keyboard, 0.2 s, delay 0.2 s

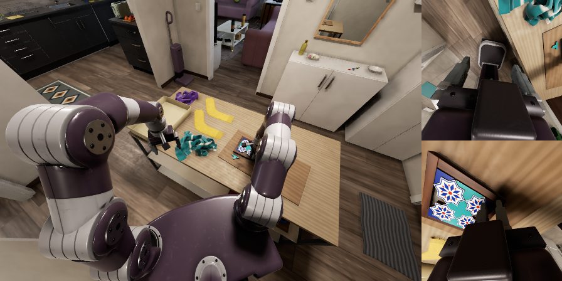R 285 827 480, 0 100 0, 24 0 -97, 20. L -198 543 354, 0 100 0, 96 0 29, 94. Base. Camera 876, 0 81 59, 100 0 0

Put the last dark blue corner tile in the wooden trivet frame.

R> w1 x4
